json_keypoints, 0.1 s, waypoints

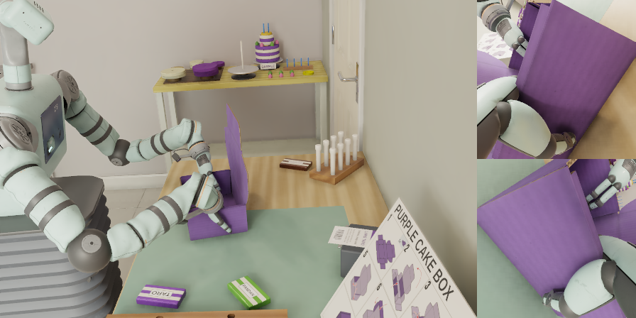R 535 -116 816, 38 -1 -93, 2 100 -1, 3, tips 7 29 103, 15 44 103, 4 47 104. L 510 106 824, 38 -6 -92, -13 98 -12, 11, tips 13 -27 103, 18 -50 103, 4 -51 103. Base. Camera 553 -1315 1533, 2 92 -40, 100 -6 -8
{"right": {"points": [489.8, -114.2, 927.7, 534.7, -127.3, 816.6, 535.1, -103.9, 816.4], "thumb": [7.4, 29.4, 103.0], "index": [15.3, 44.2, 102.9], "middle": [3.7, 46.6, 103.5]}, "left": {"points": [464.9, 113.5, 935.3, 508.0, 121.6, 822.6, 512.1, 90.9, 826.2], "thumb": [12.9, -26.7, 103.4], "index": [18.0, -49.7, 103.4], "middle": [3.8, -51.3, 102.7]}, "base": [0.0, 0.0, 0.000]}

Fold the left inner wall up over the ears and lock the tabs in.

{"right": {"points": [489.7, -115.4, 917.5, 535.4, -126.3, 806.6, 535.7, -106.3, 806.6], "thumb": [15.8, 57.6, 89.2], "index": [16.7, 30.9, 96.4], "middle": [3.9, 41.0, 100.9]}, "left": {"points": [466.0, 113.7, 933.2, 510.8, 117.6, 821.5, 513.2, 97.8, 823.6], "thumb": [15.3, -53.0, 92.8], "index": [17.1, -35.9, 98.5], "middle": [3.8, -45.9, 101.6]}, "base": [0.1, 0.1, 0.000]}
